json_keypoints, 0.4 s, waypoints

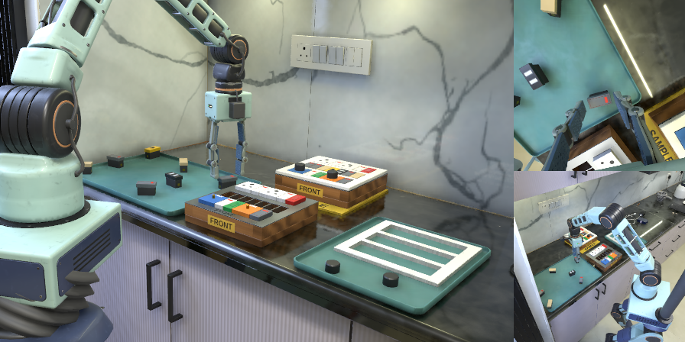R 517 -185 56, -1 0 -100, 69 -73 0, 56. Base. Camera -719 -489 421, 94 18 -28, 19 -98 3
{"arm": {"points": [517.4, -185.1, 176.4, 490.4, -157.5, 56.6, 542.8, -212.9, 56.3]}, "base": [0.0, 0.0, 0.000]}

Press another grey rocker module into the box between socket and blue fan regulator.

{"arm": {"points": [517.0, -185.4, 168.9, 490.3, -157.8, 49.0, 542.7, -213.2, 48.8]}}
